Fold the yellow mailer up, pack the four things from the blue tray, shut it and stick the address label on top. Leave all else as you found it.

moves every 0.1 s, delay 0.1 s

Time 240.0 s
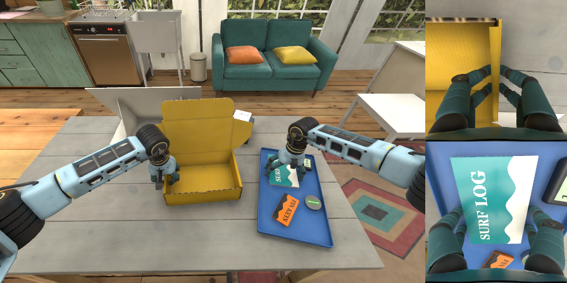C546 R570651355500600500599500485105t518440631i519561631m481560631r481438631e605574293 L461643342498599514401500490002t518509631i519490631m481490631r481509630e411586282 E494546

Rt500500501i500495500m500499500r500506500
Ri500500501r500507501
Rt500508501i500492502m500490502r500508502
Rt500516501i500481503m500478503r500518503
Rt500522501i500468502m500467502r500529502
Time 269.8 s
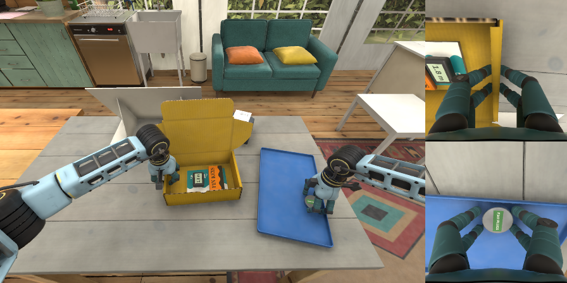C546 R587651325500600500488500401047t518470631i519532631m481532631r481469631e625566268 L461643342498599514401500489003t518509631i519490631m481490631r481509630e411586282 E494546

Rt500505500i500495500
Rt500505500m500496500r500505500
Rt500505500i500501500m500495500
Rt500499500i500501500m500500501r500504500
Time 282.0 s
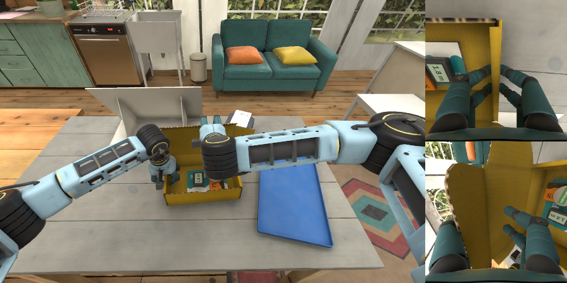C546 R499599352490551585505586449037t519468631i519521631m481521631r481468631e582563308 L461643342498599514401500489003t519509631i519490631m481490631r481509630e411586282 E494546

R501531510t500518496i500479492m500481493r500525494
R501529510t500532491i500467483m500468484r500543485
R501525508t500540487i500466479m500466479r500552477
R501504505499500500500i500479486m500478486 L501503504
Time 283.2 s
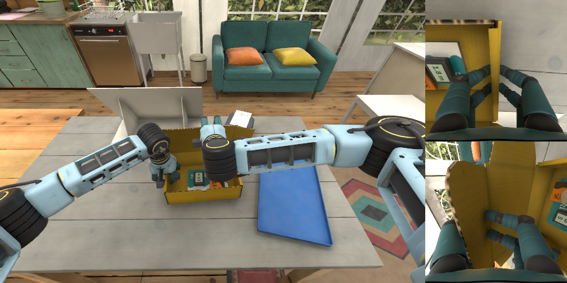C545 R499598356490546588504589454000t519479629i519493620m481494620r481479630e583564310 L462643344499599514401500489002t518508631i519490631m481490631r481509630e412586284 E494546

R502503495t500499500i500497496m500497496r500499500 L500504503500500494500
R502496495495500499500t500497500i500498496m500498496r500498500 L500503503501499492500
R502488499493500499500i500501498m500501498r500498500 L500503503501499491500
R501482505490500498500t500498500 L501503502501499490500
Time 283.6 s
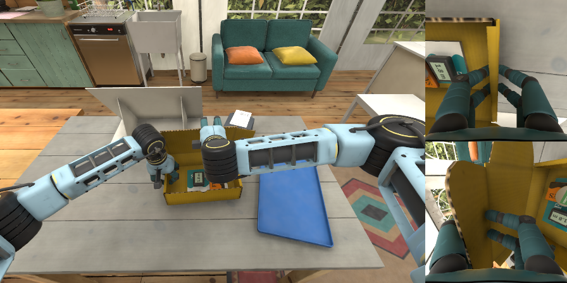C546 R499597352490551586505586450001t519475629i519492617m481493617r481476630e583563308 L461643342506599515401507489002t518508631i519490631m481490631r481508630e409587280 E494546

R500479508488499498500t500498500i500510505m500510505r500498500 L500503502501499490500
R500479511486499497500t500499500m500509505 L500503501501499490500
R500480512486499498500i500507504 L500503502501499490500t500474484r500466475
R501486510490500499500t500504500
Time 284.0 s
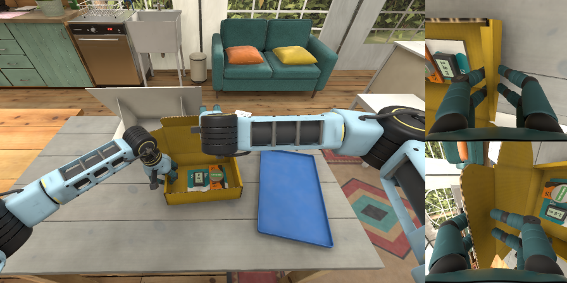C546 R499590354491563577508578438011t519474630i519501621m481501621r481474630e582558308 L461643342516597516402518489002t518508630i519489631m481489631r481507629e406588277 E494546

Rt500503501i500512506m500512506r500502501
R501499503498500500500t500501501i500517507m500517507
Ri500518507m500518507r500501500
Ri500514505m500513505
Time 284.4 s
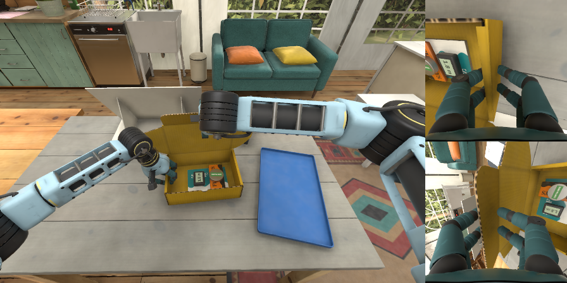C546 R499588355491566574508575434023t519476630i519515628m481516628r481476631e582557309 L461643342519597516403521489002t518508630i519489631m481489631r481507629e405588276 E494546

Ri500509503m500509503r500499500 Lt500475485i500539471m500539471r500467477
hold
Ri500503501 L501503502500500499500
R501503502
Rm500501500
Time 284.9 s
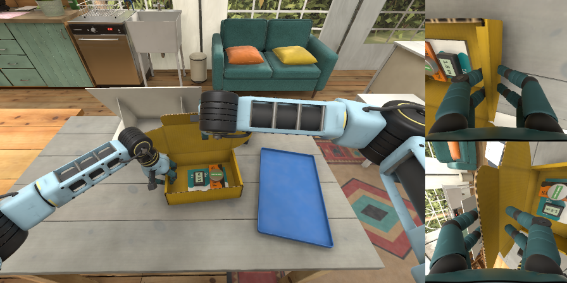C546 R498588355491566574508575434032t519476630i519524631m481524631r481475631e582557309 L461643342519597516403521489002t518508630i519489631m481489631r481507629e405588276 E494546

Ri500501500
R501503501
Li500539470m500540470r500468477
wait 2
R502501501
R503500500500499500500t499504500i500495500m500496500r500504500
R503499500
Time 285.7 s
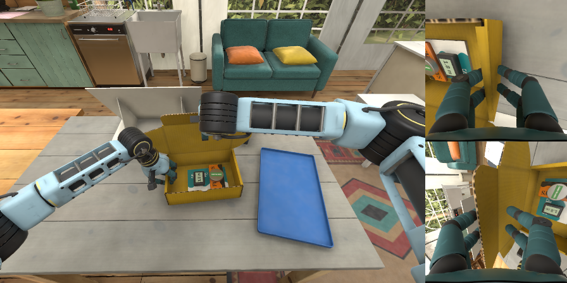C546 R499588355491566574508575434033t519476630i519525631m481525631r481475631e582557309 L461643342520597516403522489002t518508630i519489631m481489631r481507629e405588276 E494546

Rm500496500r500505500
Rt500504500i500495500m500496500r500504500
Ri500495500m500496500r500504500
Rt500504500m500496500r500504500
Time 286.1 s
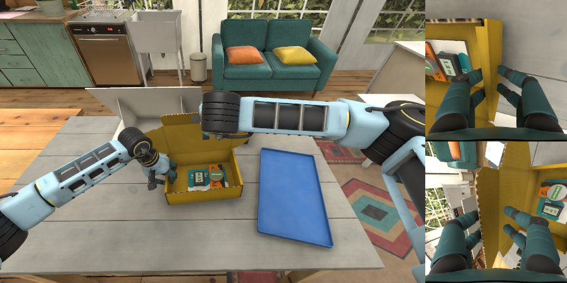C546 R499587355491566574509575434022t518481631i519519631m481520631r481480631e582557308 L461643342520597516403522489002t518508630i519489631m481489631r481507629e405588276 E494546

Rt500504500i500495500m500496500r500504500 Lt501476486i500540469m500540469r500468478
Ri500495500m500496500r500504500
Rt500504500m500496500r500504500
Rt500504500i500495500m500496500r500504500
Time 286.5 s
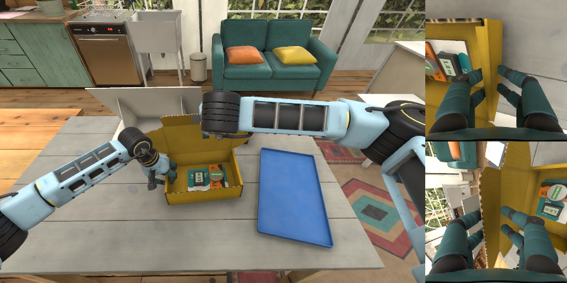C546 R499587355491566574509575434013t518485631i519513631m481515631r481485631e582557308 L461643342520597516403522489002t519508630i519489631m481489631r481507629e405588276 E494546

Rt500504500i500495500m500496500r500505500
Rt500499500i500495500m500496500r500499500
Ri500495500m500496500
Ri500496500m500496500
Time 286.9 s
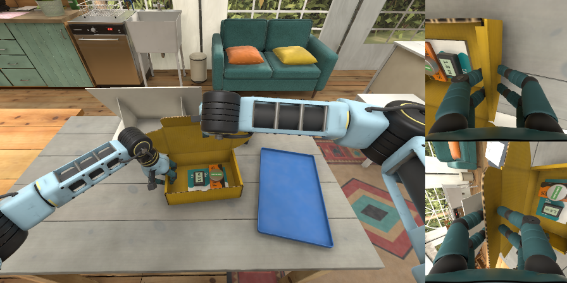C546 R499587355491566574509575434005t518487631i519508631m481510631r481487631e582557308 L461643342520597516403522489002t519508630i519489631m481489631r481507629e405588276 E494546

Ri500497500m500496500
Rm500496500 Lt500476486i500540468m500540468r500469479
Rt500505498i500492496m500493497r500508497
Rt500516493i500478486m500479487r500524488
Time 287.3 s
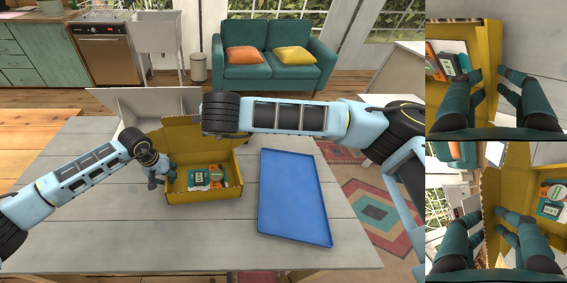C546 R499587355491566574509575434002t518486631i519504631m481505630r481486631e582557308 L461643342520597516403521489002t519508630i519489631m481489631r481507629e405588276 E494546

Rt500524487i500467474m500469476r500535477
Rt500524486i500465471m500468474r500536475
Ri500466472m500469476
Rm500470476
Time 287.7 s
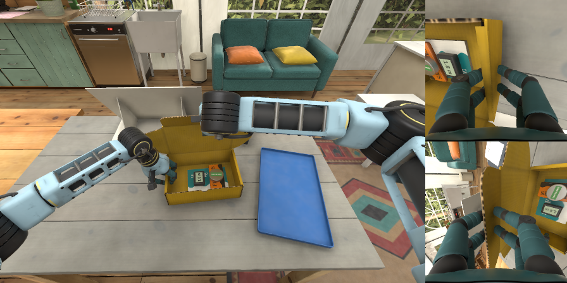C546 R499588355491567574509575434000t518489629i519502629m481502628r481489630e582557308 L461643342520597516403522489002t518508630i519489631m481489631r481507629e405588276 E494546

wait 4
R502500501
hold
Li500540467r500469480
hold
hold
R501500505506499501500
R501501507511499501500
R501508507513500502500e494500502
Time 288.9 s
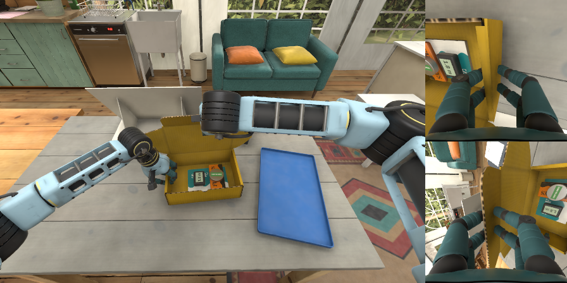C546 R499587355490564576508576436000t518489629i519502629m481502628r481489630e583557308 L461643342520597516403522489002t518508630i519489631m481489631r481507629e405588276 E494546

R501515505513500501500e494504502 Le493503494
R501520503511500501500 Lt500477487m500541467r500470481e492498493
R502523502508499501500
R502521502505499501500i500467473m500471478
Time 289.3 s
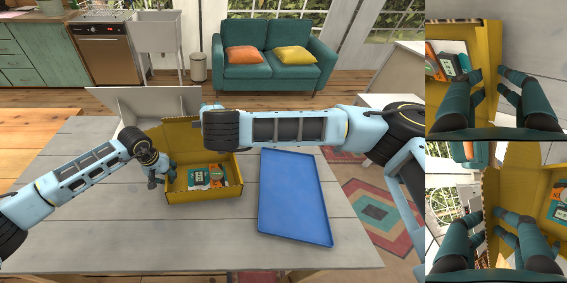C546 R499589357489552584507585448000t518489629i519502629m481502628r481489630e583559308 L461643343520597517403522489002t518508630i519489631m481489631r481508630e405588276 E494546

R502516503502500500500
hold
R501508503t500521488i500466471m500469475
hold
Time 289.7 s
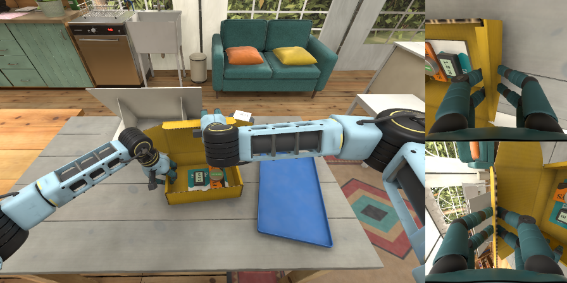C546 R499593357489549587506587452000t518490628i519502630m481503629r481490629e583560308 L461644343520597516403522489002t518508630i519489631m481489631r481508630e405588277 E494546

hold
R501508503t500517492i500471479m500475482r500528483
R501511503499499499500t500513494i500475483m500479486r500523487
R501513503500499500500t500511496i500479486m500482489r500520490
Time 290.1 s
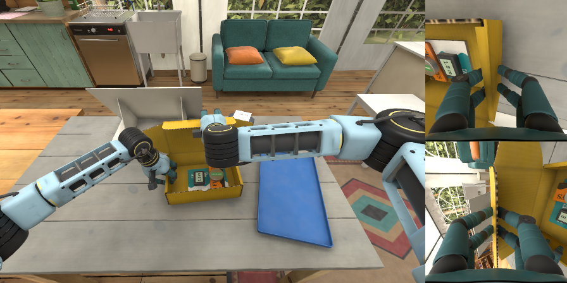C546 R499593357488549587506587452000t518490628i519503630m481503629r481490629e583561308 L461643343520597516403522489002t518508630i519489631m481489631r481508630e405588277 E494546

R501514503t500508497i500482489m500486492r500516493
Rt500507498i500483490m500487493r500515494
R501510502499500499500t500505499i500489494m500491495r500510496
R501509501t500501499i500497498m500497498r500502499 Li500541466m500541466
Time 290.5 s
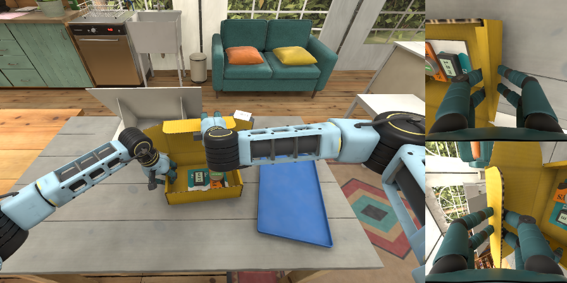C546 R499595357488547587506588453000t518490629i519504630m481504630r481490629e583562308 L461643343520597516403522489002t518508630i519489631m481489631r481508630e405588277 E494546

R502510499t500499500i500501500m500501500r500499500
R502511498r500499500
R502511498i500500499m500500499
R502511498
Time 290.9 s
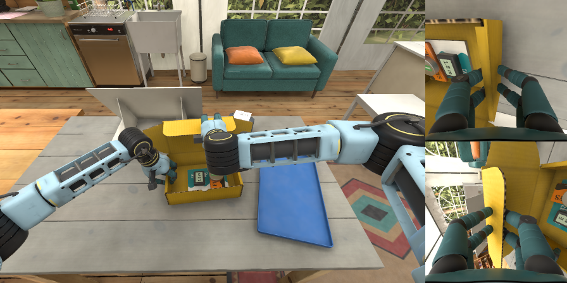C546 R499597356488548587507588453002t518487629i519505631m481506630r481487629e584562308 L461643343520597516403522489002t518508630i519489631m481489631r481508630e405588276 E494546

R502511498t500494500i500511499m500512500r500494500
R502512498t500490501i500517500m500516501r500492501
R501512500t500489501i500514500m500513501r500491501
R501512501t501492502i500507501m500506501r500493501
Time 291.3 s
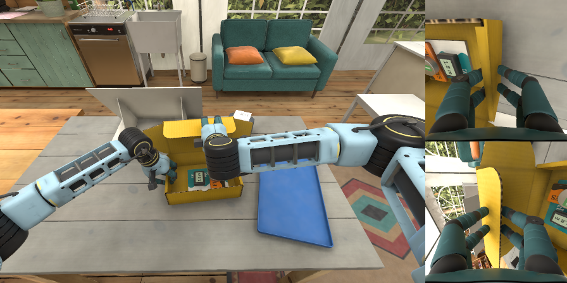C546 R499599354488548587507588453025t518477630i519518630m481518631r481477630e584564308 L461643343520597516403522489002t518508630i519489631m481489631r481508630e405588276 E494546

R501512501t501496501i500499500m500499500r500498500
R501512501t500503500i500495499m500495499r500506499 Lt500478488i500541465m500541465r500471482
R501512502t500503499i500498499m500498499r500505499
R501513502t500501499i500502500m500502500r500502500
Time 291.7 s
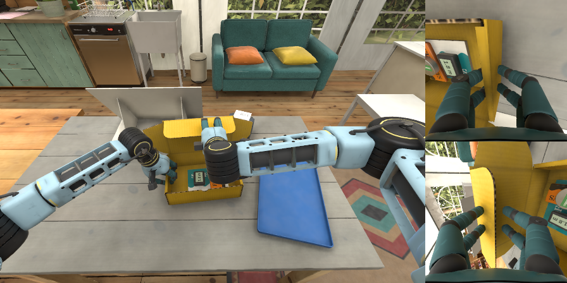C546 R499601354488548587507588453027t519474631i519517630m481517630r481474631e583565308 L461643343520597516403522489002t518508630i519489631m481489631r481508630e405588276 E494546

R501513502i500504501r500501500
R501513502m500503501r500501500
R501512503i500502500r500501500
R501512504m500501500r500502500
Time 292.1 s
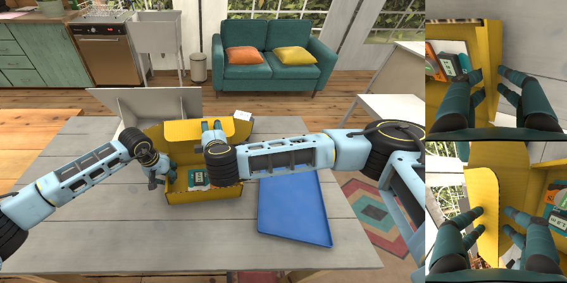C546 R499604354488547587507588453033t519472630i519520631m481520631r481471631e583566308 L461643343520597516403522489002t518508630i519489631m481489631r481508630e405588276 E494546

R501512505r500503500e491499503
R501511506t500500501r500501500e490495504
R501510506t500503500i500499500m500500499r500507499
Rt500507499i500494498m500495498r500513497
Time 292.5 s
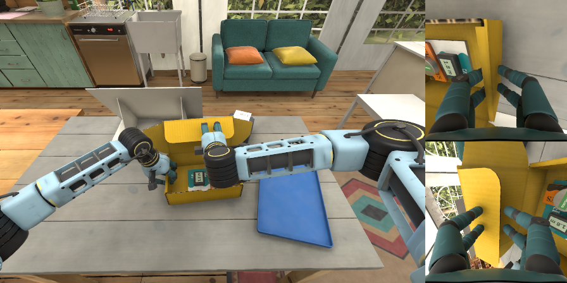C546 R499606356488547587507588453035t519470631i519521630m481520630r481469631e582565308 L461643343520597516403522489002t518508630i519489631m481489631r481508630e405588276 E494546

Rt500509499i500492498m500493498r500515497
Rt500508499i500492498m500493498r500514497
Ri500498499m500498499r500509498
Ri500503501m500503501r500504500
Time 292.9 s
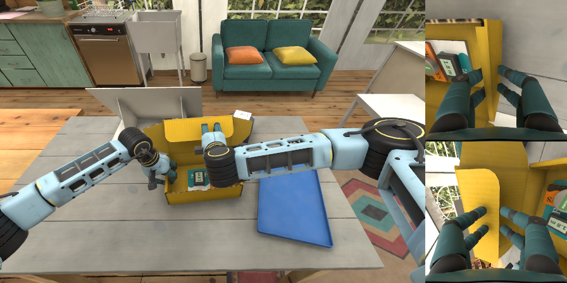C546 R499606356488548587507588453019t519478630i519513628m481514628r481480629e582565308 L461643343520597516403522489002t518508630i519489631m481489631r481508630e405588276 E494546

Rt500501500i500506501m500506501r500501500
R501501500t500499501i500507502m500507502r500498501
R502492495497500500500t500498501i500506502r500498501
R502481491495500499500i500505501m500504501r500498501
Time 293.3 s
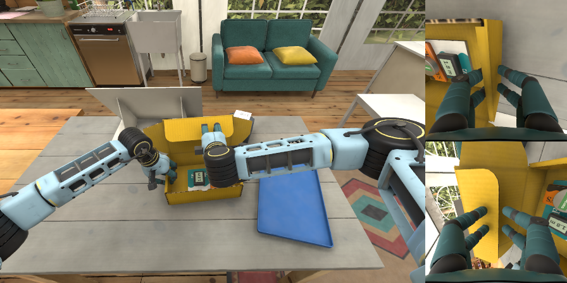C546 R499605355488548587507588452027t519477631i519520630m481520630r481478630e583565308 L461643343520597516403522489002t518508630i519489631m481489631r481508630e405588276 E494546

R502474491494500499500t500499500m500503501 Li500541464m500541464r500471483
R502470494493500499500t500499500i500495500m500493500
R501469497492500499500
R501471498492500499500t500498500i500502500m500501500r500497500
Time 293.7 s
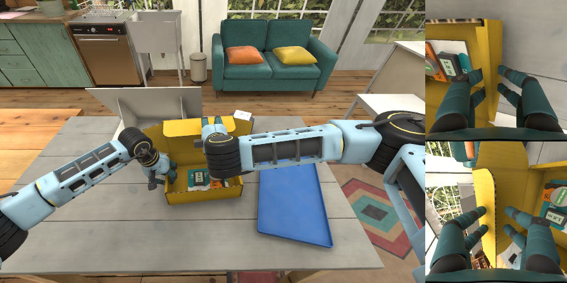C546 R499596352488554583508584446027t519476631i519519631m481517631r481477631e584560308 L461643342520597516403522489002t518508630i519489631m481489631r481508630e405588276 E494546

R501481499494500499500i500507500m500508500
hold
hold
hold
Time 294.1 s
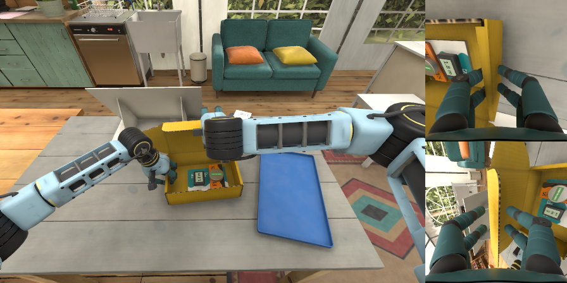C546 R500590351489558580508581442035t519474631i519525631m481524631r481475631e584557308 L461643342520597516403521489002t518508630i519489631m481489631r481508630e405588276 E494546

hold
L501501501500500500500
hold
hold
hold
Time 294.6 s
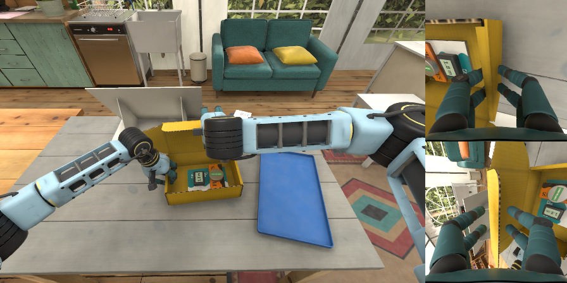C546 R500590351489558580508581442035t519474631i519526631m481525631r481475631e584557307 L461643342519597516403521489002t518508630i519489631m481489631r481508630e405588276 E494546

hold
L501501501500500498500t501478489i500541463
R501503501 L500500500500499497500
hold
hold
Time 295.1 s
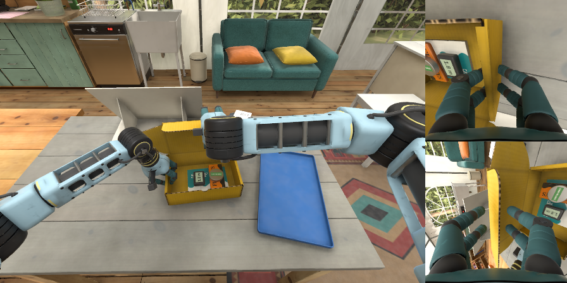C546 R500591351489558580508581442035t519474631i519526631m481525631r481475631e584557307 L461643342520597516403522489003t519508631i519490631m481489631r481508630e404588275 E494546

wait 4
R501502501
hold
hold
R507492485499500501500t500502500i500497500m500497500r500503500 Lt500488495i500525485m500525485r500484493
R516483472496500501500t500508498i500489497m500489497r500511497 Lt500501500i500501500m500499500r500499500
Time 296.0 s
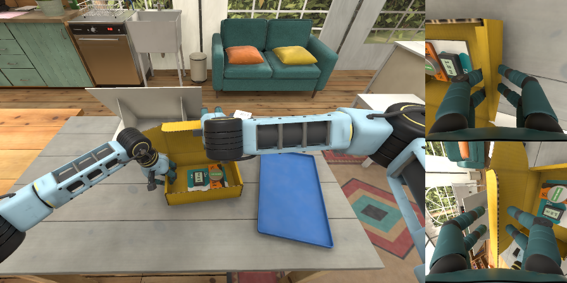C546 R500591351489559580508581442035t519474631i519526631m481525631r481475631e585557307 L461643342520596517403522488003t519508631i519489631m481489631r481508630e404588275 E494546

R534487474490499503500t500503499i500496499m500496499r500504499 Lt500502500i500498500m500498500r500502500
R550498486483497504500t500508498i500488497m500488497r500512497 Lt500504500i500496500m500497500r500504500
R561510499478497506500t500497501i500504502m500504502r500496502 Lt500511500i500491499m500491499r500511500
R565516506476496507500 L502499502t500513500i500488499m500488499r500514500
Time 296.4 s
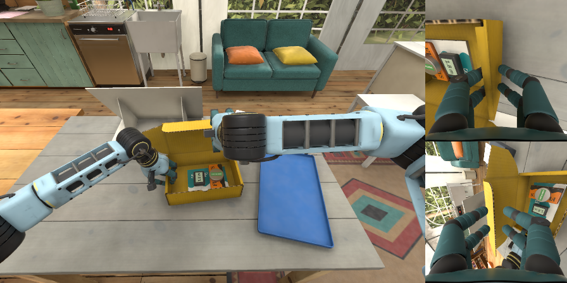C546 R511587343486567573507574433019t519482629i519516629m481516629r481484629e600557300 L461643342521596517403523488011t519512631i519485632m481485632r481512631e405588275 E494546

R565518508476496507500 L501484501t500509500i500492499m500492499r500510500
R564518510477496507500 L501466501i500497500m500497500
R559521517477496506500m500502500e528498469 L499453500500501501500
R552525526478496506500 L497450499500504501500
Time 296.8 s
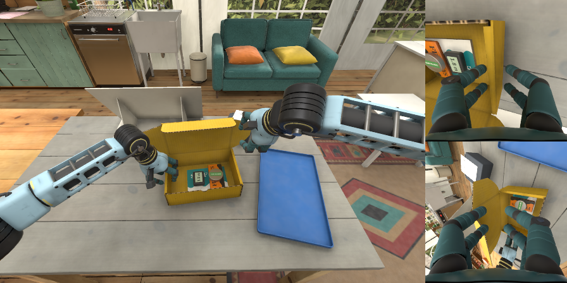C546 R531593345477583551506554416030t519477631i519523631m481522631r481478631e616558285 L461636342521596517403523489030t519523631i519476631m481476631r481523631e403585276 E494546

R541530539481497505500 L490459499504515503500
R530533548484497505500 L482470499507527505500
R522535553486498504500 L475479499510536507500
R516535553487498504500 L472483498512539508500
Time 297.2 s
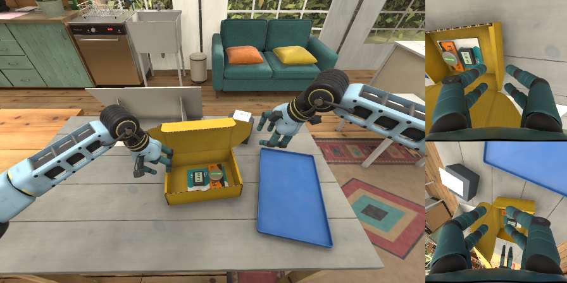C546 R544603357470590531507534406030t519477631i519523631m481523631r481477631e613560288 L457622341521596518402520508030t519523631i519477631m481477631r481523631e398580275 E494546

R500533545490499502500 L471484497512540508500
R483529534494499501500 L471484497512540508500
R470516519 L471485499512540508500
R464503507 L471486502513540508500
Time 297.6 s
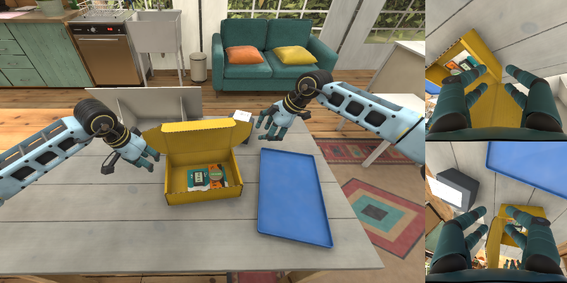C546 R543613370466592519508523403030t519477631i519523631m481523631r481477631e602564297 L447616339522595523415507553030t519523631i519477631m481477631r481523631e391575268 E494546

R462494499 L472489511513540508500
R463491497 L474491521513541508500
R474493498 L476495535512541509500
L481499543512539508500
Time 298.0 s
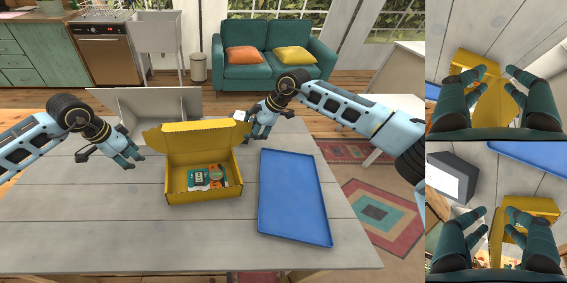C546 R531611370467592520508523403030t519477631i519523631m481523631r481477631e597563301 L438612343525593526449490585030t519523631i519477631m481477631r481523631e389573267 E494546

L497506544510530506500
L515510539507519504500
L529506528504509503500
L536498517
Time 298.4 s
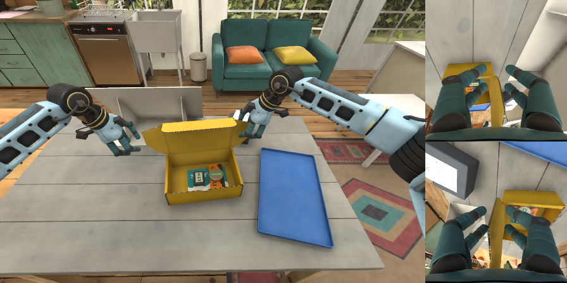C546 R529610370467592520508523403030t519477631i519523631m481523631r481477631e597563301 L437613356527593526480479596030t519523631i519477631m481477631r481523631e397574275 E494546

L539492509
L538490506
L528493505
hold
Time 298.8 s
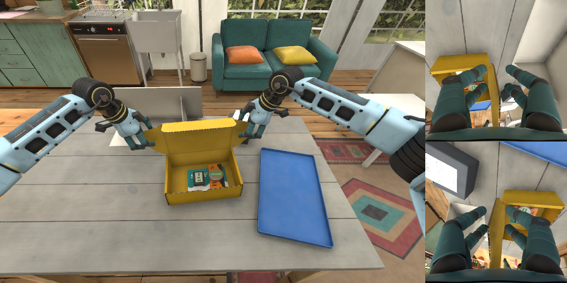C546 R529610370467592520508524403030t519477631i519523631m481523631r481477631e597563301 L449610359526593527482477596030t519523631i519477631m481477631r481523631e402573281 E494546

hold
hold
hold
hold
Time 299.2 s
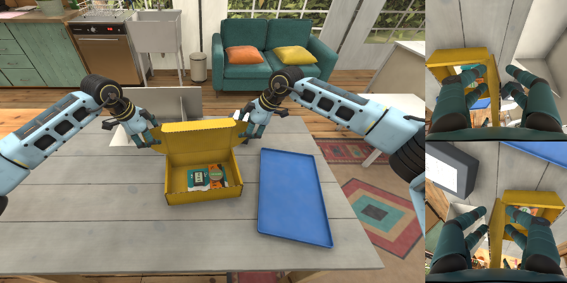C546 R529610370467592520508524403030t519477631i519523631m481523631r481477631e597563301 L451610360527592527482477596030t519523631i519477631m481477631r481523631e403573281 E494546

Rt500504500i500495500m500495500r500505500 Lt500496500i500505500m500505500r500496500
hold
Rt500504500i500495500m500495500r500505500 Lt500496500i500506500m500505500
Rt500504500i500495500m500495500r500505500 Lt500496500i500506500m500505500r500496500
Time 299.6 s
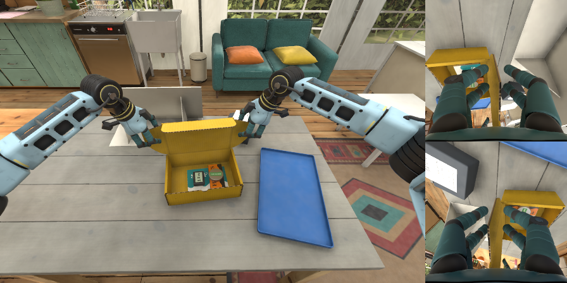C546 R529610370467592520508524403022t519481631i519519631m481519631r481482631e597563301 L451610360527592527482477596022t519519631i519481631m481481631r481520631e403573281 E494546

Rt500504500i500495500m500495500r500505500 Lt500496500i500505500m500505500r500496500
Rt500504500i500495500m500495500r500505500 Lt500496500i500506500m500505500
Rt500504500i500495500m500495500r500505500 Lt500496500i500506500m500505500r500496500
Rt500504500i500495500m500495500r500505500 Lt500496500i500506500m500505500r500496501
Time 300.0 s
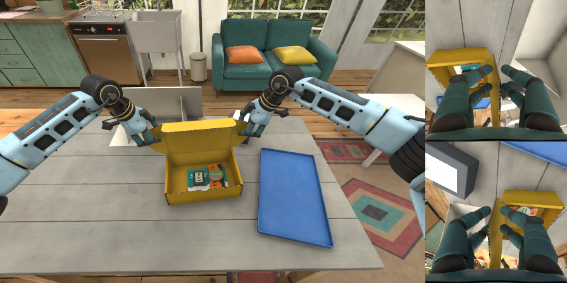C546 R529610370467592520508524403012t519485631i519513631m481513631r481487631e597563301 L451610360527592527482477596010t519514631i519488631m481487631r481516631e403573281 E494546

Rt500504500i500495500m500495500r500505500 Lt500496500i500506500m500505500
Rt500504500i500495500m500495500r500501500 Lt500496500i500503500m500505500r500496500
Rt500504500i500495500m500495500 Lt500496500i500500499m500505500r500495500
Rt500504500i500495500m500495500 Lt500496500m500505500r500494500
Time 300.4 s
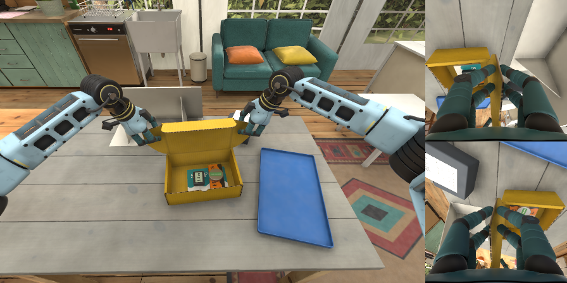C546 R529610370467592520508524403002t519490631i519508631m481508631r481489632e597563301 L451610360527592527482477596002t519510631i519492632m481491631r481511631e403573281 E494546

Rt500504498i500493496m500494497r500509496 Lt500501500m500500499r500495500
Rt500514493i500478487m500480488r500525487 Lm500500499r500495500
Rt500523486i500467475m500468476r500536475 Lt500494497i500509496m500511495r500492496
Rt500524484i500464471m500466472r500538472 Lt500483492i500524487m500526486r500477486
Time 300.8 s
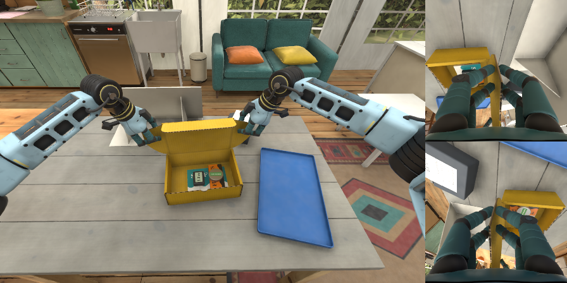C546 R529610370467592520508523403000t519492630i519505630m481505630r481492631e597563301 L451610360527592527482477596001t519509630i519491630m481491631r481507632e403573281 E494546

R501501501499502501500i500465472m500466473r500537472 L502501501499499499500t500475486i500535476m500538474r500466474
R500501499494509501500t500523485 L502501498495492498500t500475484i500535473m500539470r500464471
R499502497488517502500 L503501496490483495500
R498502496483523502500 L503501494486476494500i500534474m500537471r500464471
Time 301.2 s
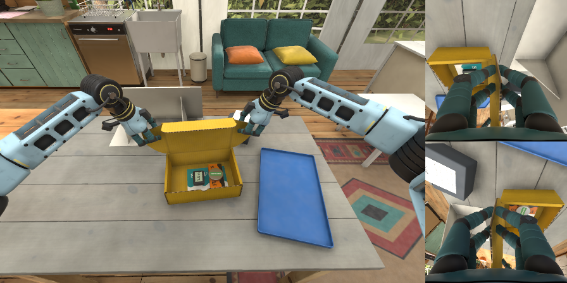C546 R528610369467593517500518402000t519492629i519505630m481505630r481492630e596563302 L452610359527593525474482595000t519506630i519494630m481494631r481506631e403573281 E494546

R497502495482525503500 L504501494484473493500t500476485
R497502495481526504500 L505501494483473492500
R497501494481526505500 L506501494483473490500
R496501495482526507500 L507501495484473488500
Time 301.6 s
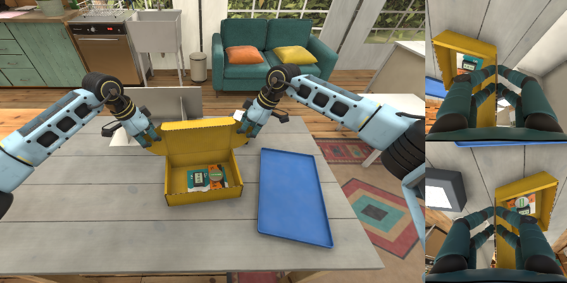C546 R528610366467594507471497404000t519493629i519505630m481505630r481493630e593563303 L453610356529594516446502584000t519506629i519494630m481494631r481506630e405573283 E494546

R495502495482526508500e497497502 L507501496485473487500
R495502496483527509500t500522486m500465471r500535473e500500500 L508501497486473486500m500538469r500465472
R494502496484527510500e503502498 L509501498487473486500
R494502496485527512500e508505495 L510501498489473485500t500477486i500535473
